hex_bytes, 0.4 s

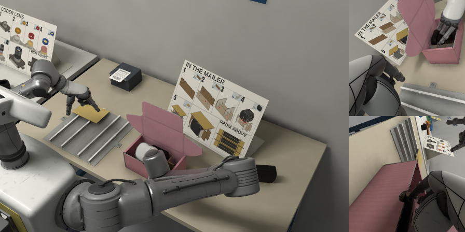R -97 1187 1026, 36 76 54, -80 -4 60, 54, tips 11 3 134, 16 98 136, 7 49 67, -11 47 60. L -381 1068 1170, 1 100 0, -97 1 -22, 71, tips 9 9 133, 17 -110 135, 7 -47 80, -11 -43 71. Base. Camera 1257, -1 68 73, 100 1 0

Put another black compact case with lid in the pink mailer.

7FF80B7FB80080080078B7ED6D980C7F3923801800800800800800800800800800800800800523800800800800800800800800800800800800800800800
